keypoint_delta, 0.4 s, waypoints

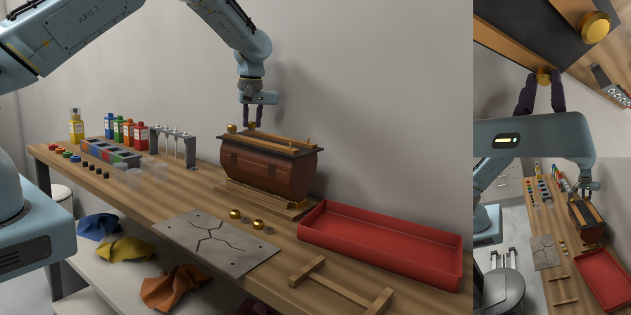R 39 164 902, -1 100 0, -99 -1 -16, 24. Base. Camera 350, 1 28 96, 100 -5 0

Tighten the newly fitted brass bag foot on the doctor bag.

R504500510472500479529500519 B500500500
